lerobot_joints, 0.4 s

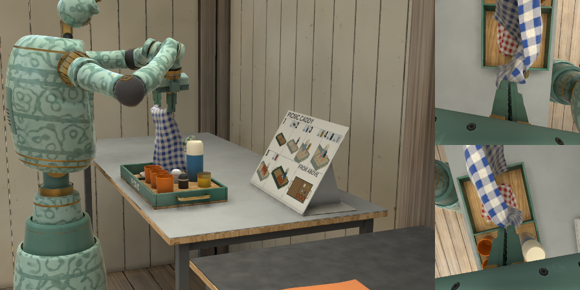R joints 61 72 -36 127 141 -119 3, 372 -288 281, 7 27 -96, 100 0 7, 2. L joints 97 8 -81 102 123 -102 26, 381 -86 274, 0 -26 -97, -98 17 -5, 2. Torso joints 340. Base. Camera -256 -2318 556, 36 91 -19, 93 -37 0
{"right_j1.pos": 60.9, "right_j2.pos": 72.2, "right_j3.pos": -35.9, "right_j4.pos": 127.5, "right_j5.pos": 140.9, "right_j6.pos": -119.3, "right_j7.pos": 2.5, "right_grip.pos": 2, "left_j1.pos": 97.5, "left_j2.pos": 7.5, "left_j3.pos": -80.5, "left_j4.pos": 102.3, "left_j5.pos": 122.7, "left_j6.pos": -101.6, "left_j7.pos": 26.2, "left_grip.pos": 2, "t1.pos": 339.6, "forward.pos": 0.0, "left.pos": 0.0, "turn_left.pos": 0.0}

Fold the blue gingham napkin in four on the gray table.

{"right_j1.pos": 68.2, "right_j2.pos": 71.8, "right_j3.pos": -36.5, "right_j4.pos": 125.3, "right_j5.pos": 147.5, "right_j6.pos": -123.3, "right_j7.pos": 6.0, "right_grip.pos": 1, "left_j1.pos": 102.4, "left_j2.pos": 10.3, "left_j3.pos": -78.2, "left_j4.pos": 106.0, "left_j5.pos": 124.4, "left_j6.pos": -101.6, "left_j7.pos": 35.4, "left_grip.pos": 1, "t1.pos": 339.7, "forward.pos": 0.0, "left.pos": 0.0, "turn_left.pos": 0.0}
